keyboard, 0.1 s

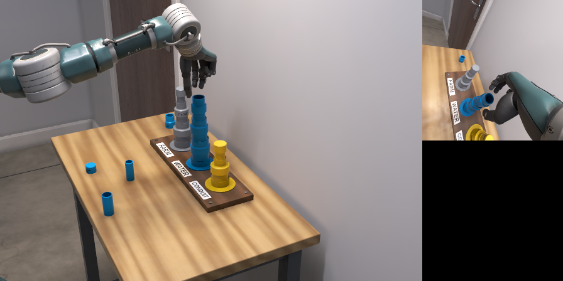R -51 545 1320, 0 100 0, 34 1 94, 48, tips 15 15 124, 24 78 125, 6 78 125, -10 40 66, -22 39 60. Base. Camera 796, -1 47 88, 100 1 0

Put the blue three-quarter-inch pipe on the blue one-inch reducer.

> a6 r1 s6
